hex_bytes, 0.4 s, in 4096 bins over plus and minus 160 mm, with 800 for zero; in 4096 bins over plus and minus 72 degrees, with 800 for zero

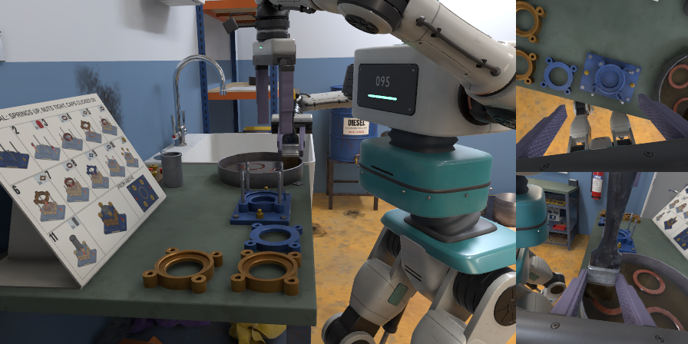R 89 259 1138, -10 43 -90, -99 0 11, 50. L 30 127 834, 0 100 0, -30 0 95, 128. Base. Camera 331, -1 27 96, 100 2 0

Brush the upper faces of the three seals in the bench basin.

7F78927F5800800800B03800800800800800800000800800800
